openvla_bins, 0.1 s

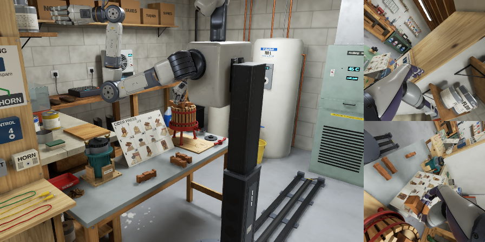R -23 -129 1849, -20 77 61, -63 37 -68, 23, tips 15 27 124, 23 66 125, 7 65 125, -10 42 56, -22 42 51. L -492 -466 1147, -78 -18 60, 62 -25 74, 96, tips 15 12 123, 21 -106 124, 4 -106 125, -13 -107 122, -28 -104 102. Base. Camera 781, 0 -95 -30

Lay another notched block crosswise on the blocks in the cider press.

132 115 143 128 128 128 22 128 128 128 128 128 128 128 128 128 128 128 128 128 128 128 128 128 128 128 128 128 255 128 128 128 128 128 128 128 128 128 128 128 128 128 128 128 128 128 128
